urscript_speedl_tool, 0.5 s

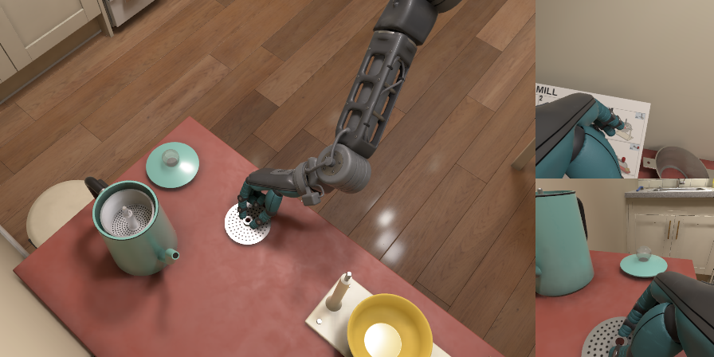R -17 894 391, -37 82 -43, -76 -1 65, 4, tips 17 33 125, 15 60 126, 7 44 69, -10 40 61. L 334 577 2, -61 76 22, 32 -2 95, 96, tips 15 12 123, 21 -106 124, 4 -106 125, -13 -107 122. Camera 915, 2 88 47, 100 -2 0

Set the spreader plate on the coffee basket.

speedl(in_tool([0.049, 0.004, -0.064, 0.00, 0.00, 0.00]), a=5) # right
rq_move(255) # right
set_thumb([0.001, -0.007, 0.003]) # right
set_index([0.000, 0.009, 0.004]) # right
set_middle([0.000, 0.000, -0.008]) # right
set_ring([0.000, 0.001, -0.006]) # right
speedl(in_tool([0.000, 0.000, 0.000, 0.00, 0.00, 0.00]), a=5) # left
rq_move(0) # left
set_thumb([0.000, 0.000, 0.000]) # left
set_index([0.000, 0.000, 0.000]) # left
set_middle([0.000, 0.000, 0.000]) # left
set_ring([0.000, 0.000, 0.000]) # left
